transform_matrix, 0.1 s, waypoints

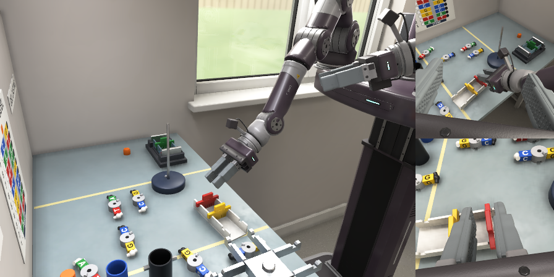R 592 7 92, 80 16 -57, 19 -98 0, 24. L 409 147 385, 73 -55 -40, -64 -76 -13, 94. Base. Camera 902 644 537, -37 -83 -42, -92 39 4
right matrix: 0.561 0.193 0.805 0.592 0.114 -0.981 0.156 0.007 0.820 0.004 -0.572 0.092; gripper: 0.024
left matrix: 0.228 -0.642 0.732 0.409 -0.355 -0.755 -0.551 0.147 0.907 -0.134 -0.399 0.385; gripper: 0.094
base: 0.000 0.000 0.000

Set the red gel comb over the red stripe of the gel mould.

right matrix: 0.567 0.197 0.800 0.605 0.121 -0.980 0.156 0.008 0.815 0.008 -0.579 0.070; gripper: 0.018
left matrix: 0.228 -0.642 0.732 0.410 -0.355 -0.755 -0.552 0.147 0.907 -0.134 -0.400 0.385
